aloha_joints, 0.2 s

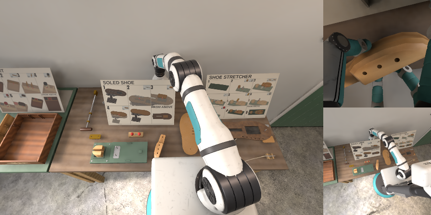R joints -15 74 54 -1 57 -6, 714 171 44, -8 -3 -100, 93 37 -8, 39, tips 0 -28 146, 98 -32 140, 15 23 146, -15 22 146, -99 -32 141. Torso joints 745. Base. Camera 13 186 917, 54 -2 -84, -3 -100 0
[-0.260, 1.289, 0.940, -0.016, 0.993, -0.111, 0.24, 0.000, -0.028, 0.146, 0.098, -0.032, 0.140, 0.015, 0.023, 0.146, -0.015, 0.022, 0.146, -0.099, -0.032, 0.141, 0.745, 0.000, 0.000, 0.000]

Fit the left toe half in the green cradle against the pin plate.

[-0.260, 1.283, 0.942, -0.016, 0.997, -0.111, 0.15, 0.000, -0.018, 0.142, 0.091, -0.030, 0.144, 0.012, 0.016, 0.143, -0.012, 0.015, 0.143, -0.096, -0.031, 0.142, 0.745, 0.000, 0.000, 0.000]
